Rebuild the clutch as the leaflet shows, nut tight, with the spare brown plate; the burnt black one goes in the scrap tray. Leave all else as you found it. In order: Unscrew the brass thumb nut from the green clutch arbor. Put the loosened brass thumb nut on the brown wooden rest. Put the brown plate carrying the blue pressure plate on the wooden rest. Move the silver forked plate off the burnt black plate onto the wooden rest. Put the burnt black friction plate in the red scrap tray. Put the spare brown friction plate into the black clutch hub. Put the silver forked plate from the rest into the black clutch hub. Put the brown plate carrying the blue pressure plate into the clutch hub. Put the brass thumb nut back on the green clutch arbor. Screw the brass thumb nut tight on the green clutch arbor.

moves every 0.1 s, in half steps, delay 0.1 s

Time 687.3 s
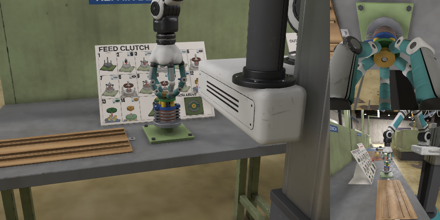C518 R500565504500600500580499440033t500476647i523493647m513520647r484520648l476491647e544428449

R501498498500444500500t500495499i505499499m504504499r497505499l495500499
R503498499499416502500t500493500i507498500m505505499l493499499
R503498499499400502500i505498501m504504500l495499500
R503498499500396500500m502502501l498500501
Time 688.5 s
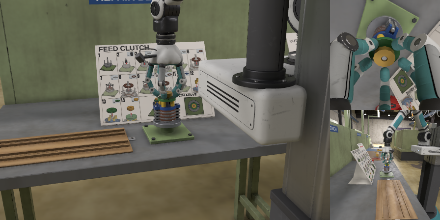C518 R500565504500600500515500599046t500469647i529491647m518525647r481525646l470490647e544428449

R503498499500396500500
R503498499500396500500
R503498499498396499500
R503498499498396499500
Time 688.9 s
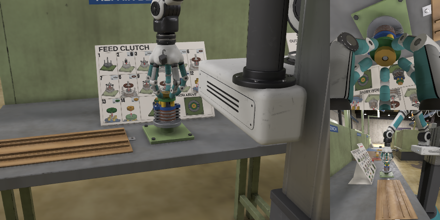C518 R500565504500600500448500586046t500469647i529491647m518525647r481525646l470490647e544428449

R503498499500396500500
R501498498499394502500
R501498498499394502500
R503498499500396500500
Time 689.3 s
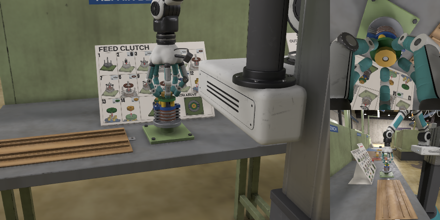C518 R500565504500600499401500513046t500469647i529491647m518525647r481525646l470490647e544428450

R503498499502396501500
R503498499502396501500
R503496497500396500500
R503496497500396500500
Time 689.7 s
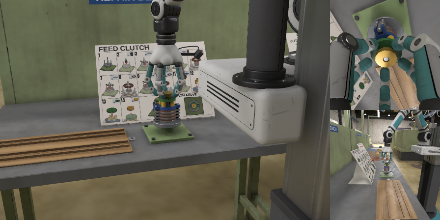C518 R500565504500600500415500447046t500469647i529491647m518525647r481525646l470490647e544428449

R503498499500396500500
R503498499500420500500
R501498498500460500500
hold
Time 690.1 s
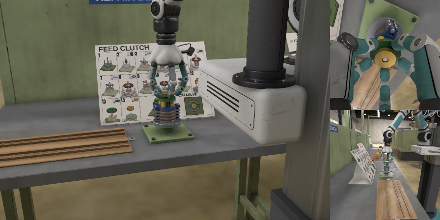C518 R500565504500600500471500404046t500469647i529491647m518525647r481525646l470490647e544428449

hold
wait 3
R504500500
hold
hold
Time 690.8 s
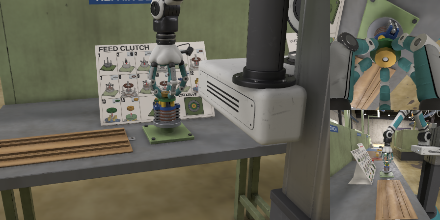C518 R500565504500600500475500403046t500469647i529491647m518525647r481525646l470490647e544428449

hold
Rt500504500i497501500m498497500r502498500l503501500
Rt500508500i493502500m496494500r504495500l507502500
Rt500506500i490503500m494492500r506492500l510503500
Rt500506500i495501500m497495500r503496500l505502500
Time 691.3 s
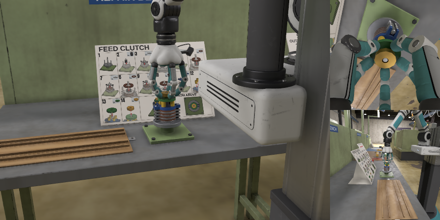C518 R500566504500600500475500403040t500473647i526492647m517523647r483524647l473491647e544428450

Rt500505500i495501500m499499500r500500499l505502500
Rt500508496i488504494m492490494r507490494l512504494
Rt500518489i474509483m483478483r516478484l526508483
Rt500524484i467511475m479470475r521471477l533511475
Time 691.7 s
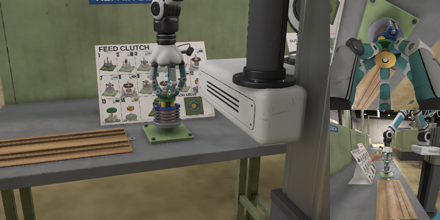C518 R500565504500600500475500403032t500478647i522493647m514520647r485521646l478493648e544428450

R501496496500506500500m479471475r521471476l533511475
R501496496500518500500t500525483i466512473m478469472r522469474l534513473
R501496498500542500500i465513472m478468472l535513472
R503496499500576500500
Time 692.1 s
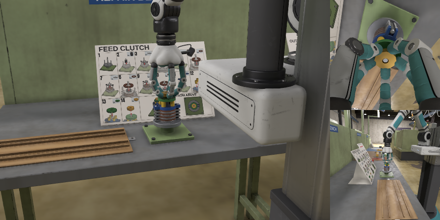C518 R500566504500600500469500405029t500480646i520493646m513519646r486520646l480493646e544429450

R503496499502598501500m477468471r521468473
R501496498502604501500
R501496498500604500500
R500496500500604500500
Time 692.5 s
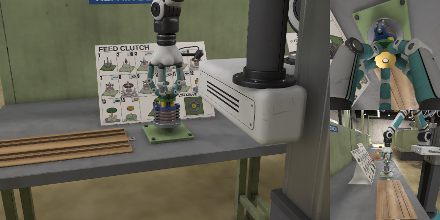C518 R500566504500600500418500443029t500480646i520492646m514519646r487520646l480493646e544428450

R500496500500604500500i466514472l534514472
R500496500502604501500
R500496500502604501500
R501496503502604501500
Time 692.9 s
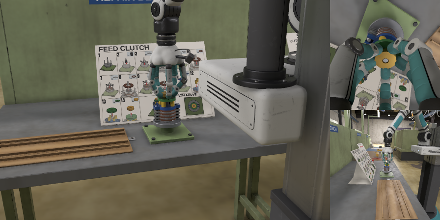C518 R500566503500600500404500528029t500480646i520492646m514519646r487520646l480493646e544429450

R501496503500604500500
R501496503500604500500i466516472r520468474
R501496503502606501500
R501496503502606501500
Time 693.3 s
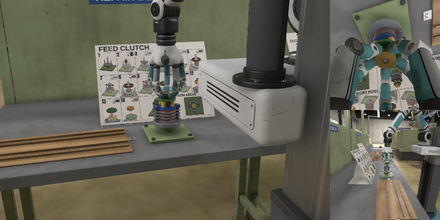C518 R500566503500600499443501582029t500480646i520492646m514519646r487520645l480493646e544429450

R503496503500604500500
R503496503500604500500
R503496503500604500500
R505496504502604501500
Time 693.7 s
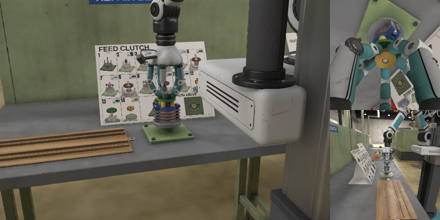C518 R500566503500600499528500596029t500480646i520492646m514519646r487520646l480493646e544429450

R505496504502604501500
R506496502500606500500i466518471r519468474
R506496502500606500500
R506496502501606498500
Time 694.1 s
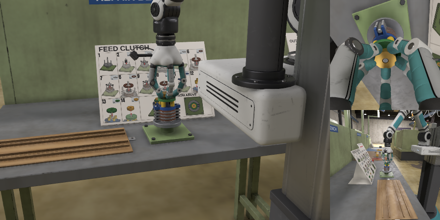C518 R500566503500600500582500557029t500479646i520492646m514518646r487520645l479493646e544429450

R506496500501604498500i467519471r518467474
R506496500500604500500
R506496500500606500500
R506496500500590500500
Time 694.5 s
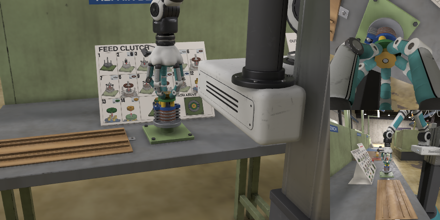C518 R500566504500600500596500473029t500480646i520492646m515518646r487520646l479494646e544429450

R507496499500550500500i467520471m475470471r517466474l535511472
Rm473472471l536507473
Ri468518472m472474472l538504472
hold
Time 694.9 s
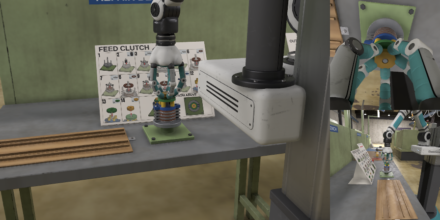C518 R500566504500600500583500444029t500480646i520494645m516516646r486520646l478497646e544429450

Rt500516491i478510486m483482486r512478487l525504486
R505494498t500503498i496502498m496497498r502496498l505501498
Rt500499500i500501500m500501500r499500500l500501500
R505494498i500501500m500501500l500500499
Rt500500499i500501499r500500499l500500499
Rt500500499i500501499m500501499r500500499
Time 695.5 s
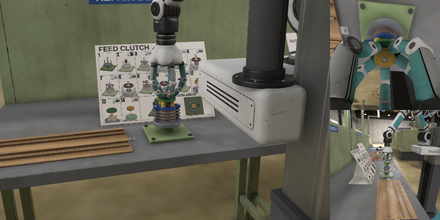C518 R500566504500600500583500444033t500476646i521492647m518517646r485521646l475496647e544428450

Rt500498499i503500499m502503499r498503499l498499499
Rt500492500i509498500m503507501r495507501l494496500
Rt500490500i511497500m503508501r495507501l492494500
Rt500493501i507498501m501507501r497504501l495495501
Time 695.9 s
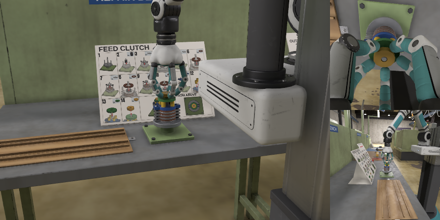C518 R500565504500600500583500444043t500471646i527491646m519521646r482525646l471494646e544428449

R503496499t500498500r499501500l499497500
R503482499500496500500t500497500i503499500m501505500r498502500l497498500
R503462499500490500500t500494500i506498500m504506500r496505500l494498500
R503434497500482500500t500491500i509497500m505508500r494508500l491497500
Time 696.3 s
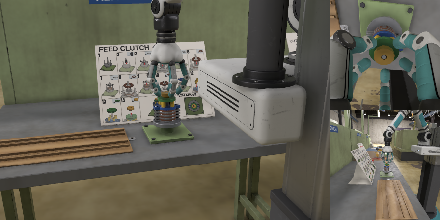C518 R500563504500600500584500446054t500465646i533489646m520528647r479528646l467489646e545428449

R507416492500474500500t500490500i511497500m506509500r494509500l490496500
R517412479500468500500t500489500i511496500m507509500r493509500l489496500
R530424463500466500500t500489500i511496500m507509500r493509500l489496500
R543444446500468500500t500489500i511496500m507510500r493509500l489497500
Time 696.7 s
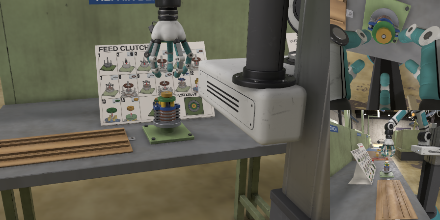C518 R503546501500600500593500464080t500452646i545485646m528538647r472539646l455485647e552421440

R551464437498472499500t500489500i511497500m507510500r493510500l489497500
R543480446498480499500t500489500i511497500m507510500r493510500l489497500
R529490466500488500500t500489500i511497500m507509500r493510500l489496500
R515496484500494500500t500489500i511496500m507509500r494509500l489496500
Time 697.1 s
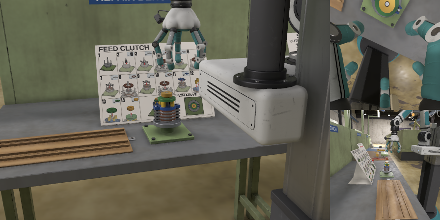C518 R512539489500600500598500482108t500438646i558481647m536550647r463550647l442481647e562415427

Rt500489500i511496500m506509500r494509500l489496500
Rt500490500i511496500m506509500r494509500l489496500
Rt500488501i511497500m506509500r493509500l489497500
Rt500490501i511497500m507509500r493509500l489497500
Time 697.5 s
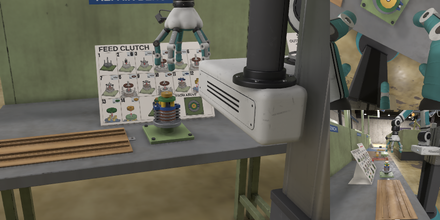C518 R513539488500600500599500484136t500423647i572476647m544561647r455562647l428476647e564414425

Rt500493501i510497500m507509500r493509500l490497500
Rt500494500i508497500m505507500l492497500
Rt500495499r498503500
Rm501501500
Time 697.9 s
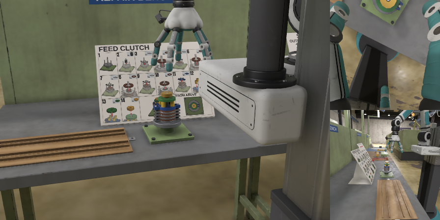C518 R513539488500600500599500484158t500412647i585472647m553572647r447572647l415472647e563414425

hold
hold
hold
hold
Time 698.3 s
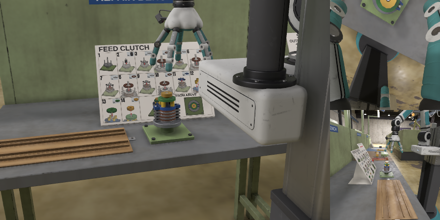C518 R513539488500600500599500484158t500410646i586472647m553573647r447573647l414472647e563414425

hold
hold
hold
hold
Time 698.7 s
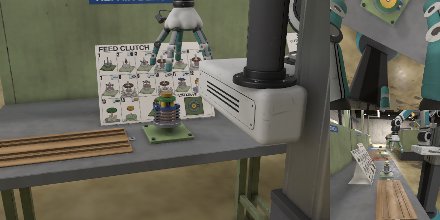C518 R513539488500600500599500484158t500410646i586472647m553573647r447573647l414472647e563414425

done
